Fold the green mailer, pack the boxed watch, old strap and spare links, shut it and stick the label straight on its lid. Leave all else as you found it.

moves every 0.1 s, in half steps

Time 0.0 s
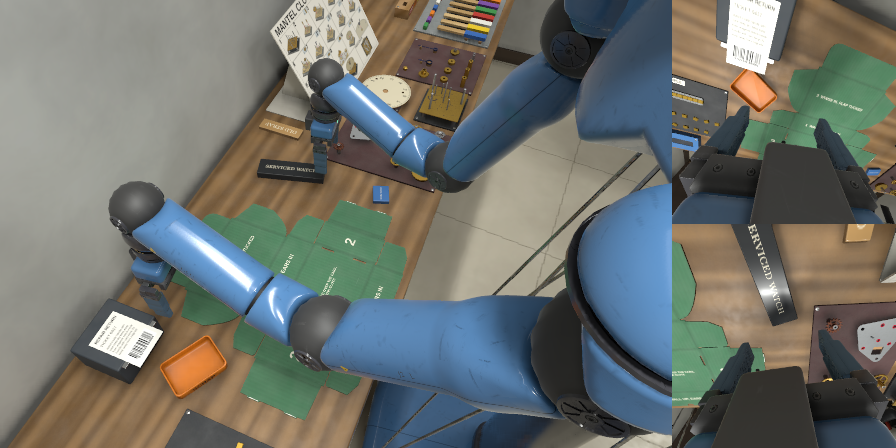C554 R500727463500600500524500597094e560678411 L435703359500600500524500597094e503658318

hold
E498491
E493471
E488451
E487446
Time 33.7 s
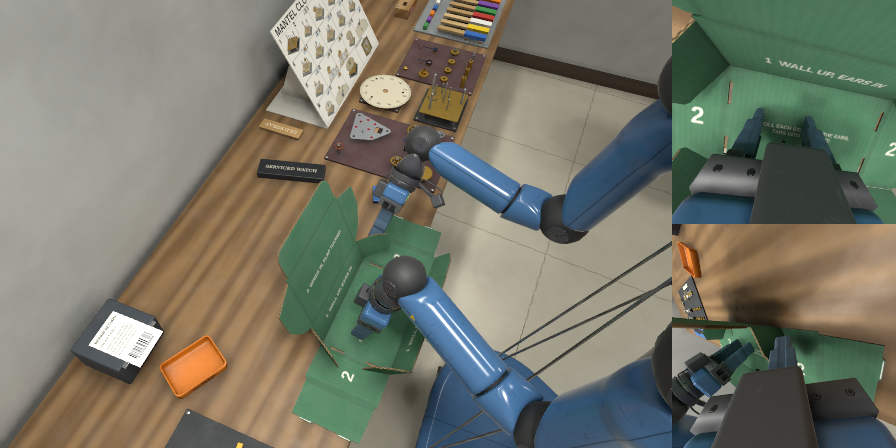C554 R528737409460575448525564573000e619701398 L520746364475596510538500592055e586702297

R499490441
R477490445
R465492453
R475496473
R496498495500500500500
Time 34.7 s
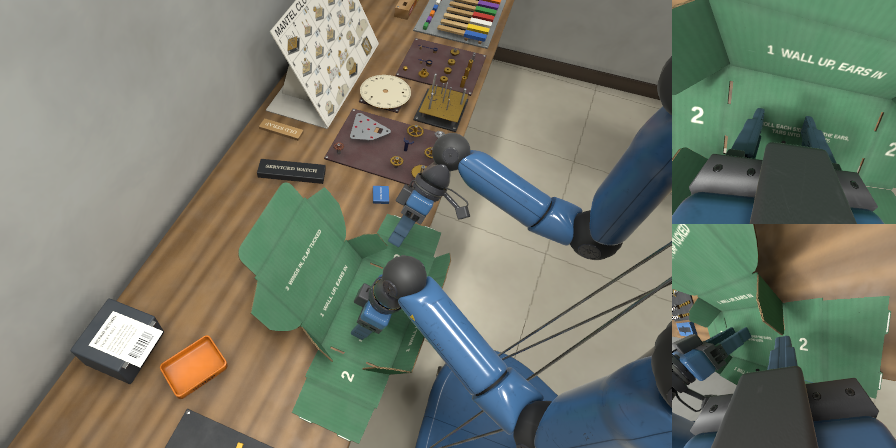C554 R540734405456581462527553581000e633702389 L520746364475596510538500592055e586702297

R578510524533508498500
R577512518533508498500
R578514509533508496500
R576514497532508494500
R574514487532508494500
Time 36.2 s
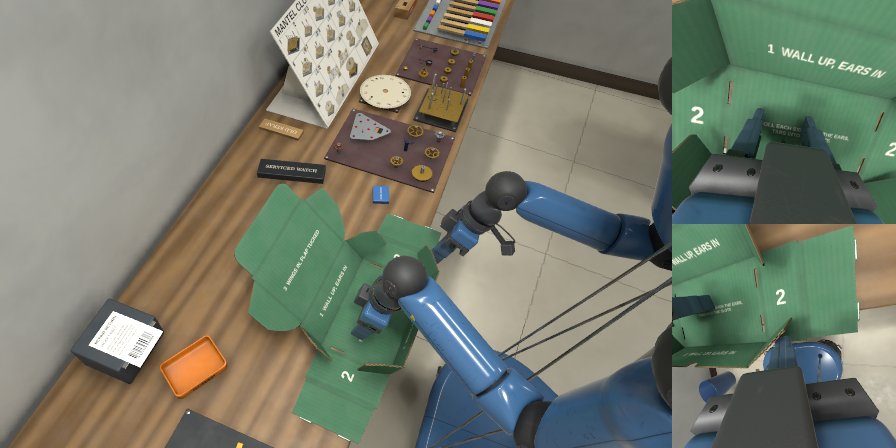C554 R560738398455589491533526591000e660697381 L520746364475596510538500592055e586702297

R446488482487498505500
R454488464489498504500
R471490451
R486490447
R493494466
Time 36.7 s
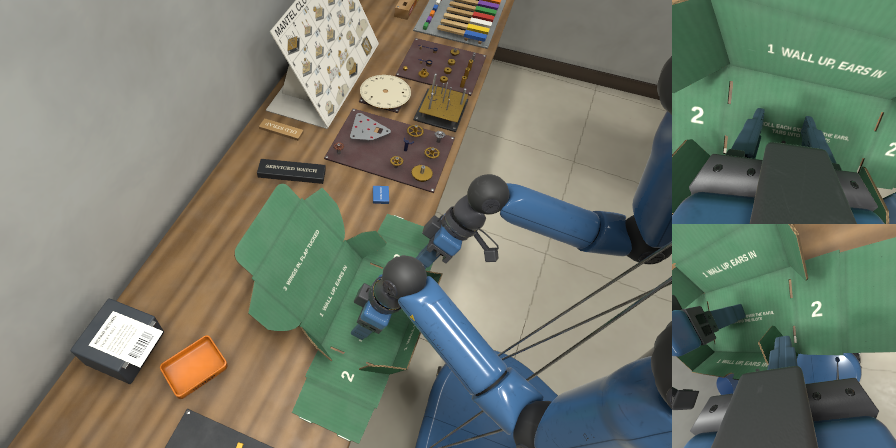C554 R549735389453586483531535589000e654699387 L520746364475596510538500592055e586702297

hold
hold
R498502501
R500500506498500501500
R503496537489498504500
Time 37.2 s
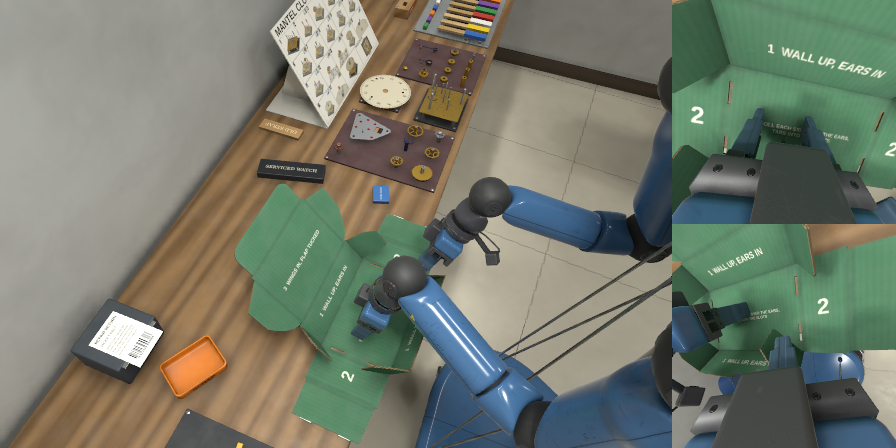C554 R549734387452586482530535589000e654699387 L520746364475596510538500592055e586702297

R511492569481498505500
R530496568477502500500
R546500553474504493500
R545502539476500483500
R537502531479494478500
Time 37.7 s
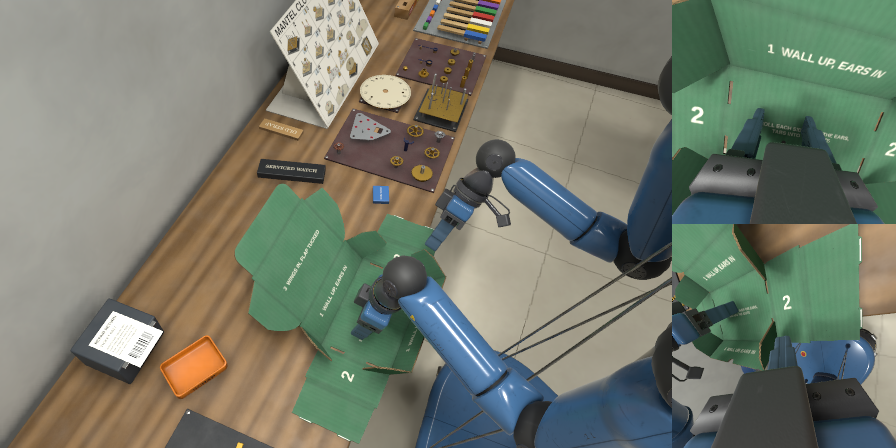C554 R558733402455581464532553579000e648700378 L520746364475596510538500592055e586702297

R538508526476488483500
R542514525473486491500
R549522528474492499500
R554532535475498507500
R541552540480504514500
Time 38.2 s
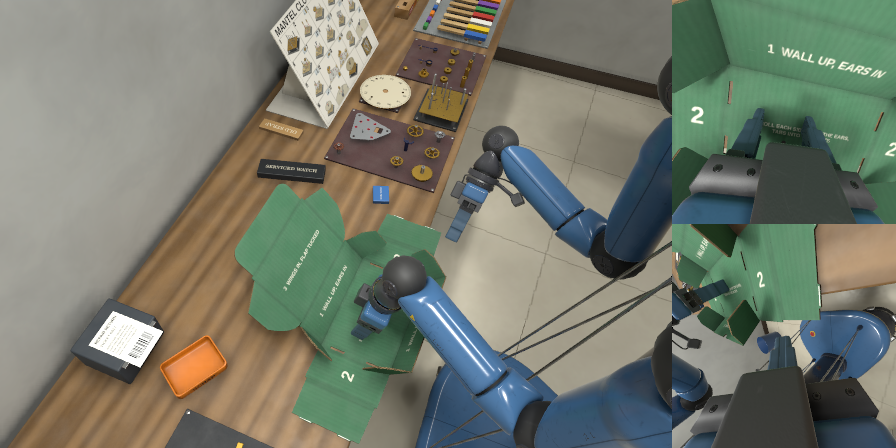C554 R572739411460570441527571565000e639701379 L520746364475596510538500592055e586702297

R522570541482508515500
R504584526488504509500
R486586514494498500500
R462554512494494496500
R444512517496494495500
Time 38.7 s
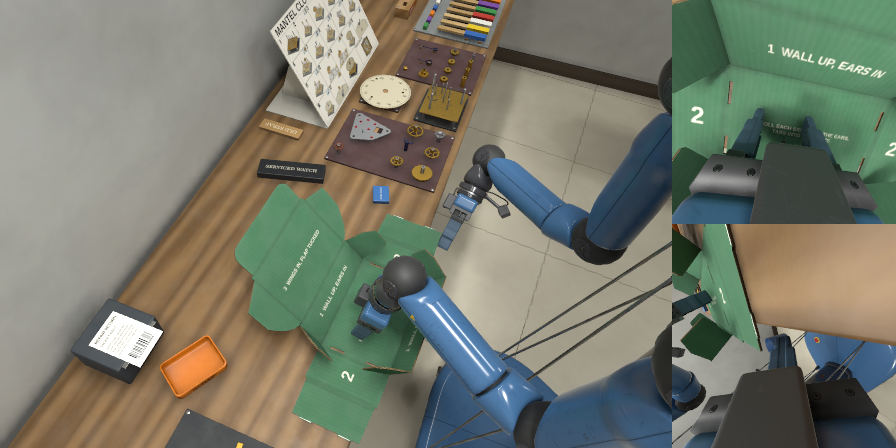C554 R568757417457561434524579557000e632702387 L520746364475596510538500592055e586702297

R459470516499500498500
R482442509501504502500
R491432499503502507500
R487430494507500512500
R481434488510496515500
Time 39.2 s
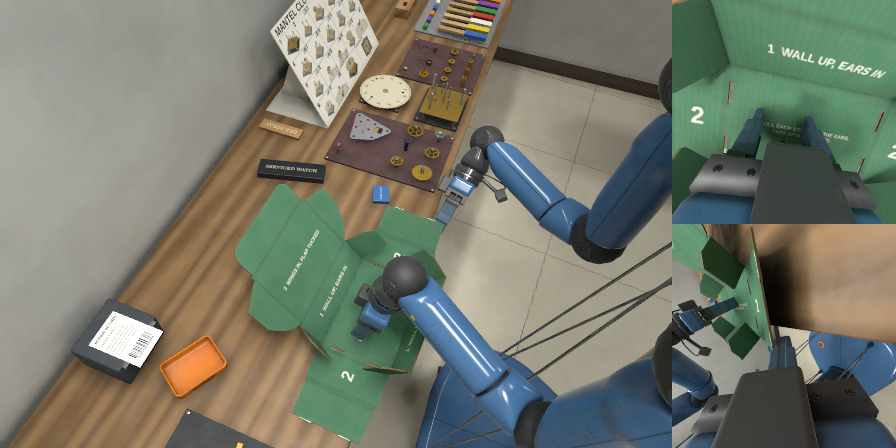C554 R564742418453561436520578559000e632702388 L520746364475596510538500592055e586702297

R476438481511492517500
R466446472512488519500
R459456464513486518500
R456468459513482518500
R456480459514480520500
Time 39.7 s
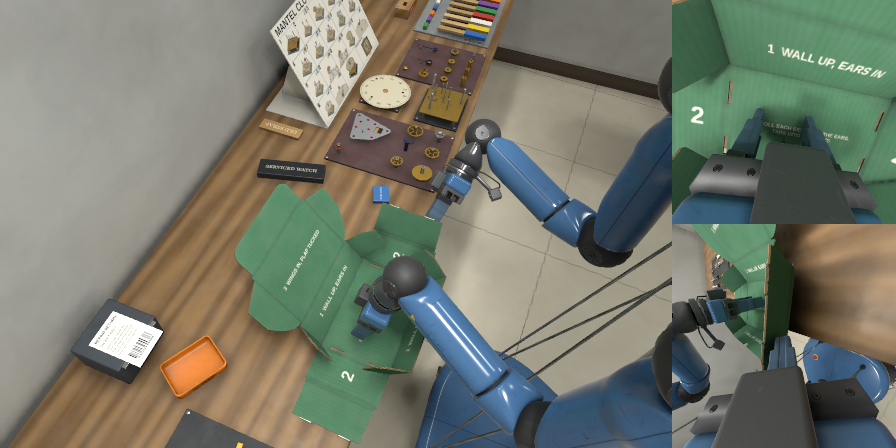C554 R554728408451560438496570571000e635702386 L520746364475596510538500592055e586702297

R456496459515480522500
R458510456517480521500
R461516459517480521500
R467518463517480523500
R470520466517480521500
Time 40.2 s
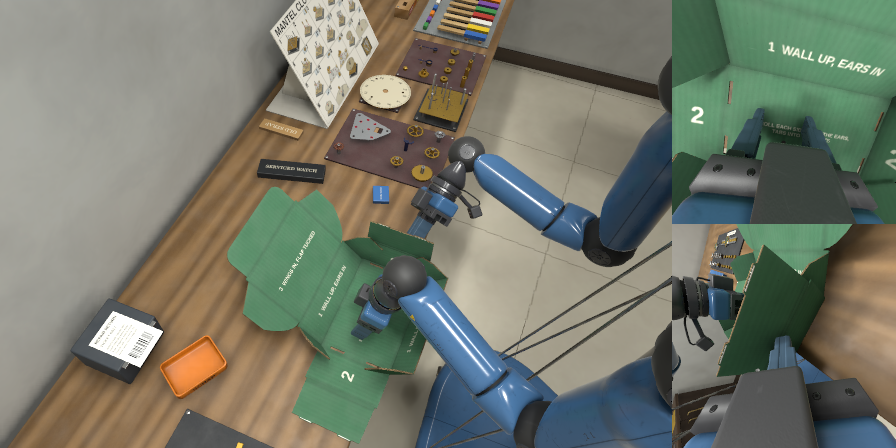C554 R544730397450560438468554578000e636702386 L520746364475596510538500592055e586702297

R476518475519480521500
R499494515524484517500
R522470552530488510500
R526456557531488508500
R521456543531488508500
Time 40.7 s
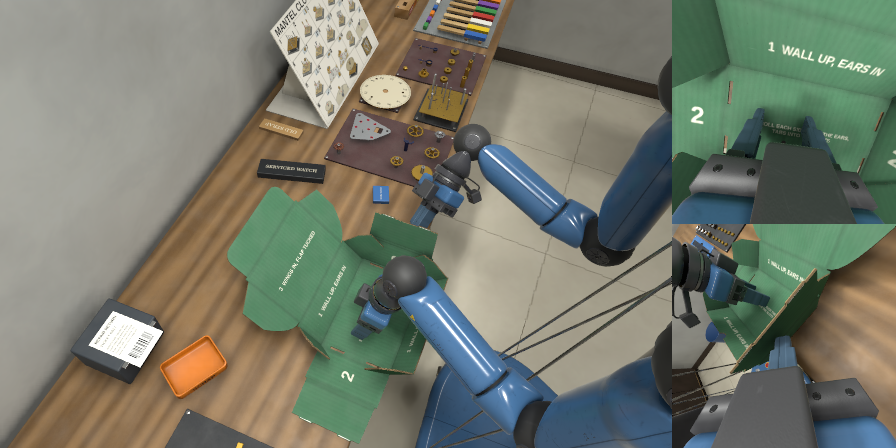C554 R546725404450568447450528582000e636702386 L520746364475596510538500592055e586702297

R516456530530488506500
R513456523532488505540
R510458520532488505540
R508462514529486504540
R500472494529484502540
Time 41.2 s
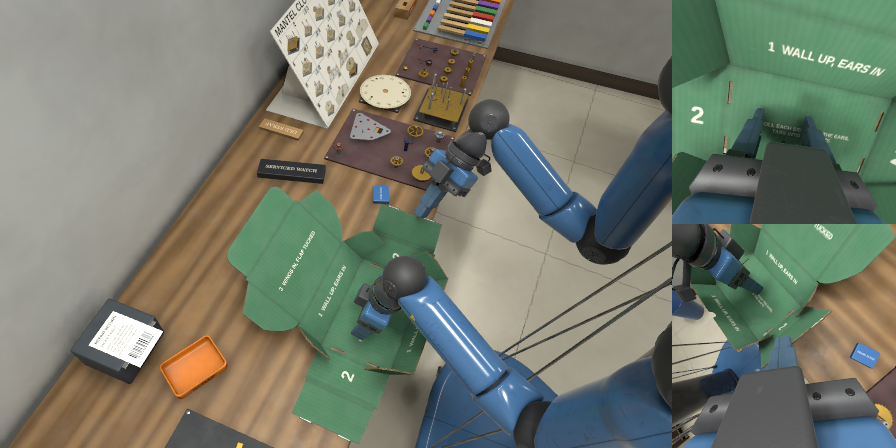C554 R550713409452580463439501579006e634702387 L520746364475596510538500592055e586702297

R492484473529482497540
R487490466528482496540
R487494466526480496540
R488510475524476495540
R490526485521474492537
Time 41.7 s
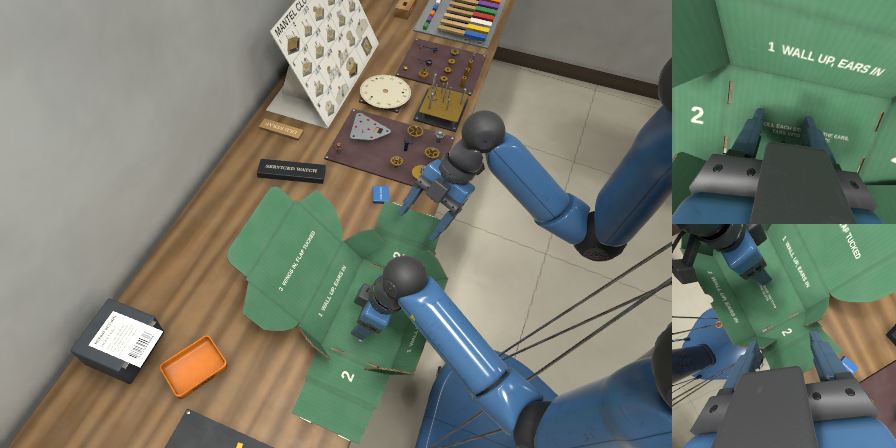C554 R548712401460589476426485565071e633702389 L520746364475596510538500592055e586702297

R490534491519474493500
R490534491519474493500
R492534490519472493500
R492532490517474494500
R493518494511484496500
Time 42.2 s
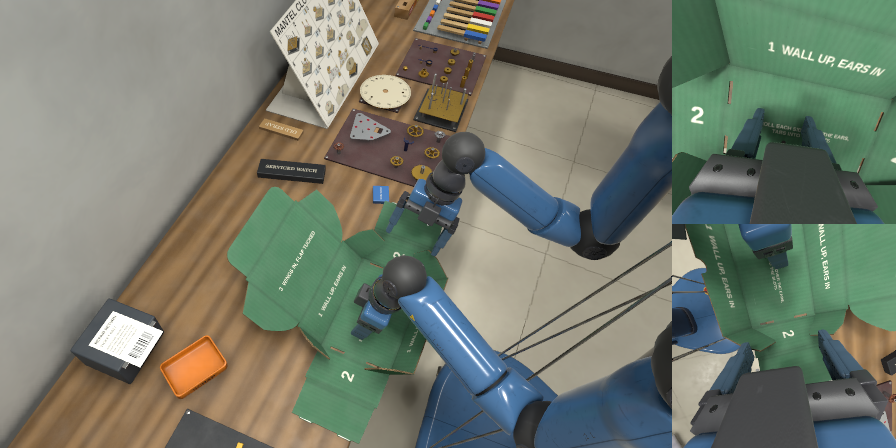C554 R545721398473595484410481540093e631702390 L520746364475596510538500592055e586702297

R496506500
hold
hold
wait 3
R497500503
hold
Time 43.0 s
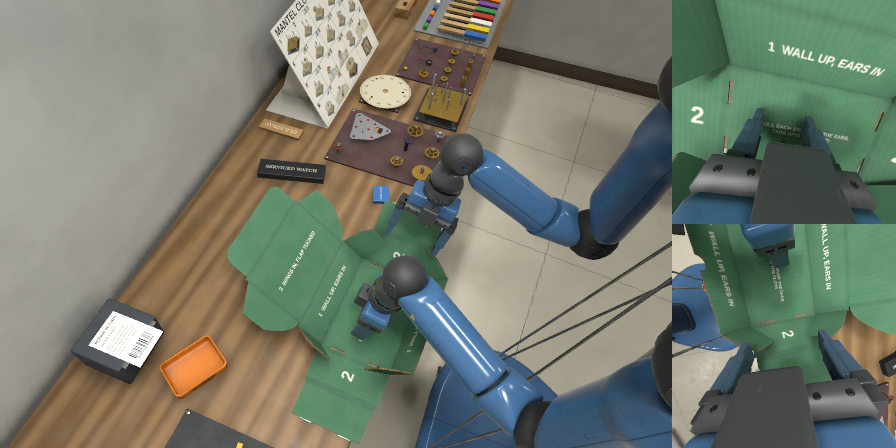C554 R545721398473595485410481539093e630702391 L520746364475596510538500592055e586702297

hold
R498502501
hold
R499512503
R500530506501500504500
R497530503501504504500
R489514494500512500500
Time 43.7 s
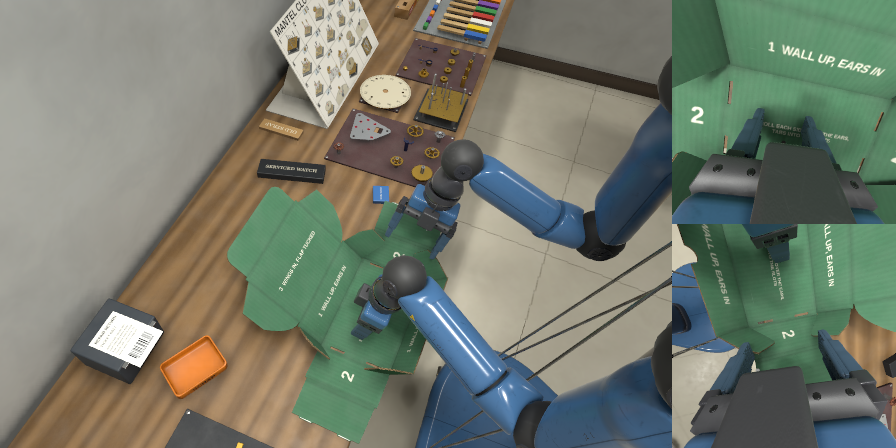C554 R546725399471595486410479539093e633702390 L520746364475596510538500592055e586702297

R482508486499518498500
R478510483499522496500
R477512490500522500500
R476514505502524506500
R472518515506522510500
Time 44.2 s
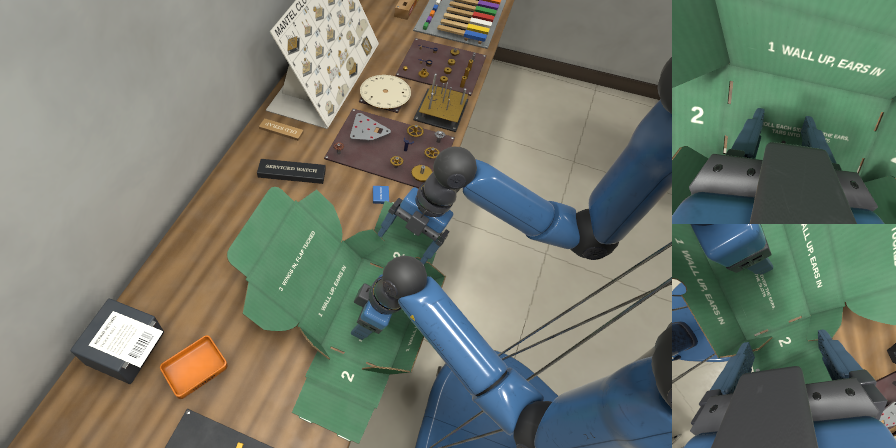C554 R540725397470595491420480556093e630702391 L520746364475596510538500592055e586702297

R467520519510514515500
R468520517512506519500
R471520513514504520500
R480522510
R491524505498500494500
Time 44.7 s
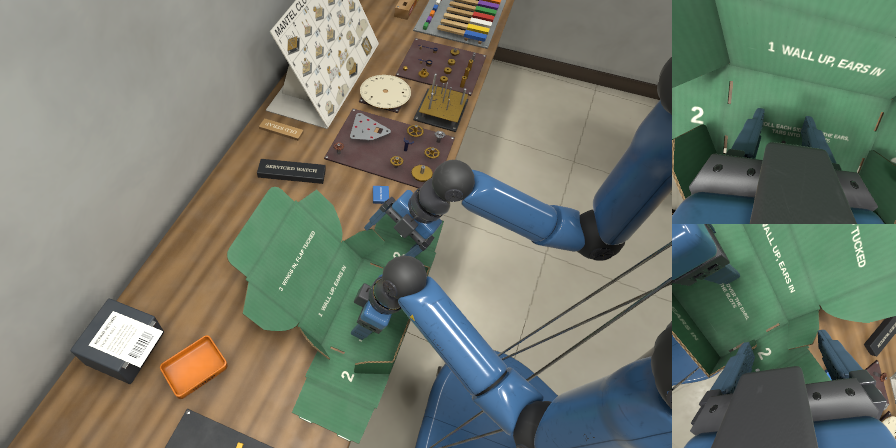C554 R533728400457590502428464559092e632702390 L520746364475596510538500592055e586702297

R497526503488498481500
R495528504484498476500
R497526503488498481500
hold
R502518495500492496500
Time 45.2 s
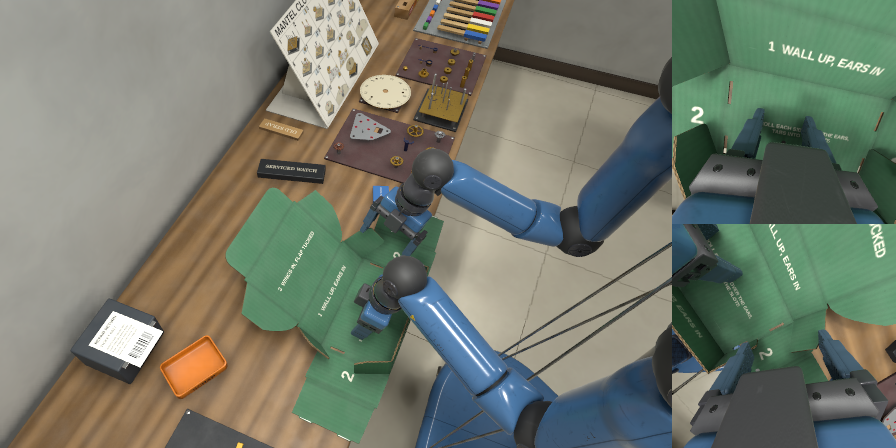C554 R532730402469595492424480562094e623702392 L520746364475596510538500592055e586702297

R502516489500482494500
R502514482497474493500
R503516480495472491500
R505516479494472490500
R505518479494472490500
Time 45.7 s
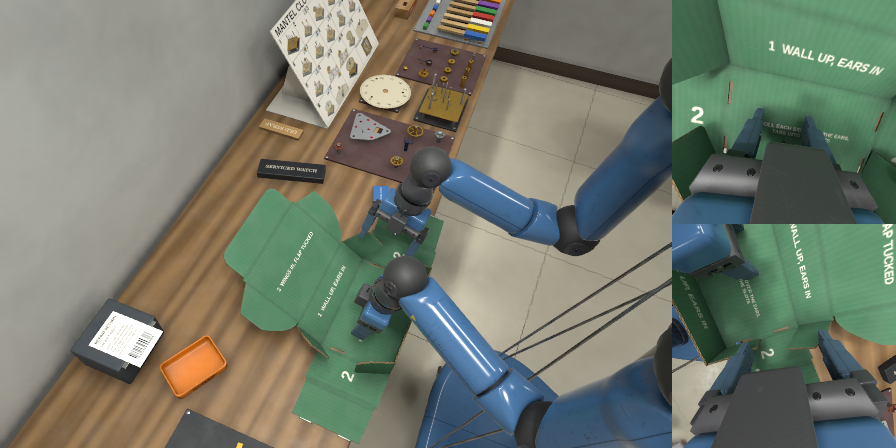C554 R532729399472595488414480548094e621702392 L520746364475596510538500592055e586702297

R507520478493476488489
R514524480491488482500
R520528480489496476500
R523534476490498474500
R519538482491500478500
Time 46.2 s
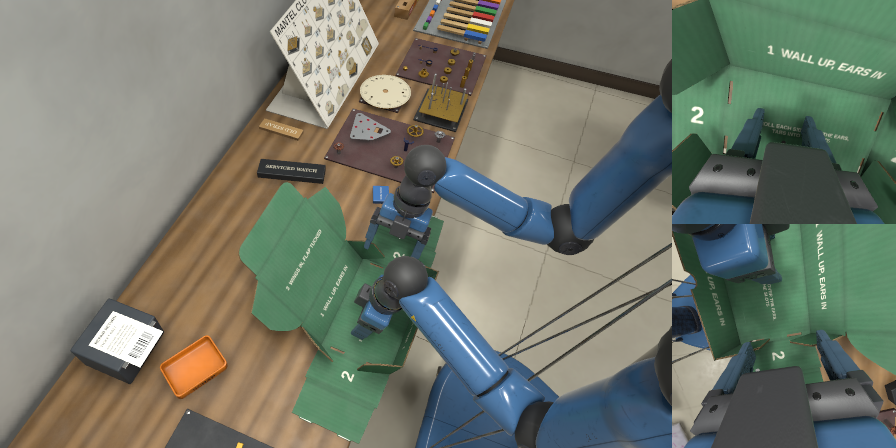C554 R535728393482597481407490537081e618701393 L520746364474596511538500592055e586702297

R510536492494500483500
hold
R501534502
hold
hold
hold
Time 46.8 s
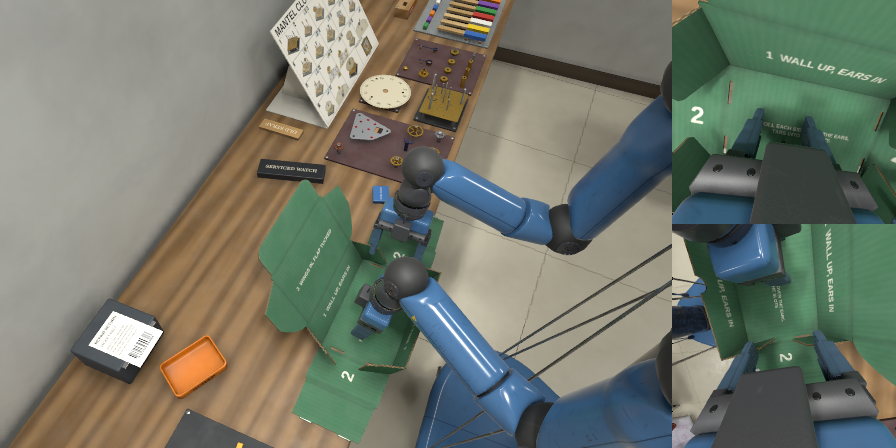C554 R536728392486597478407495537081e617701393 L520746364474596511538500592055e586702297

L503476486507502495460
L505432474515504494460
L498406473520504497460
L499410468520504497500
L495436448525502493460
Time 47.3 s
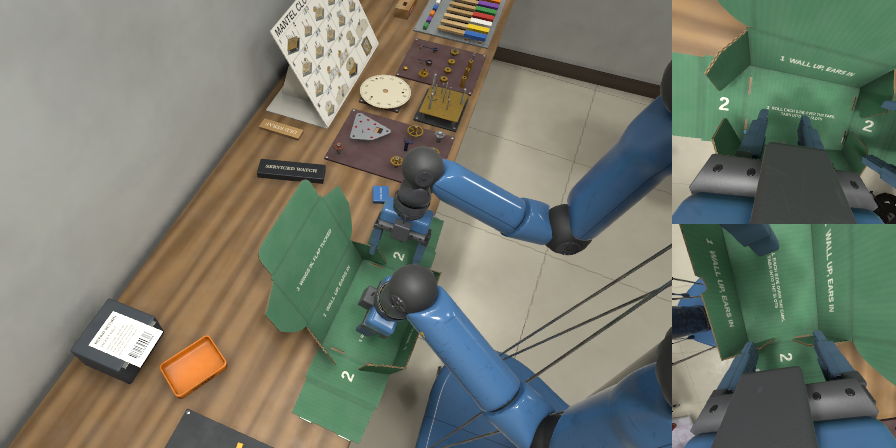C554 R536728392486597478407495537081e617701393 L522731358477595523540488591044e589702292

L492464424531498486463
L495480414532498483500
L499488413532498483500
L505502412531500482500
L513514411530502482500
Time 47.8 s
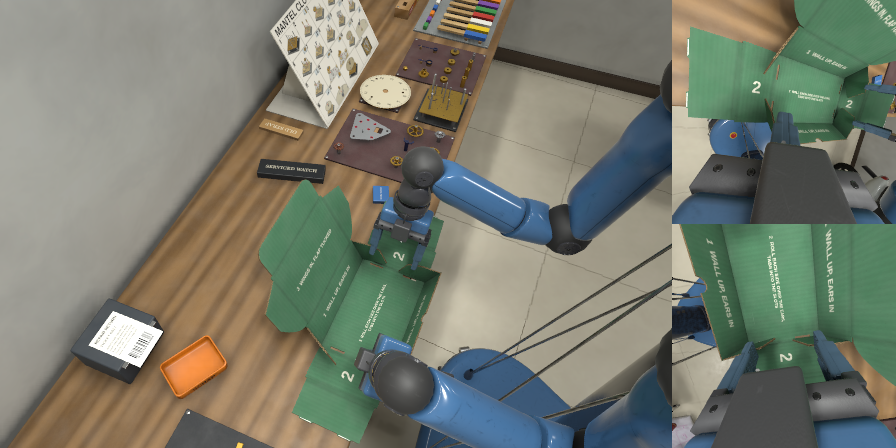C554 R536728391487597478407495537081e617701393 L523722333490584553535453581000e601702288

L515530417527504481500
L516544423525504482500
L513560429520500486500
L511572434516498492500
L496582444514500492500
